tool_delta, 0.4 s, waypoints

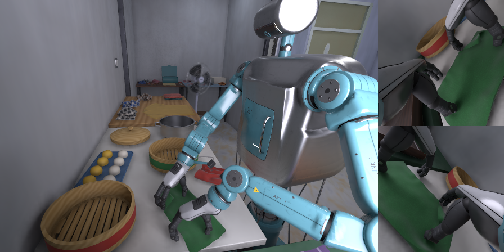R -43 478 513, -5 100 -4, -74 -6 -67, 80, tips 16 -6 122, 21 90 125, 4 89 125. L 19 478 387, -6 100 -1, 99 6 14, 76, tips 16 4 123, 21 -89 126, 4 -86 126. Base. Camera 1274, 1 36 93, 100 -3 0

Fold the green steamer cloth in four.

R500507500501500500502t499504501i500505500m500505500 L500494500499501500508t499500502i500495500m500492500 B500500500
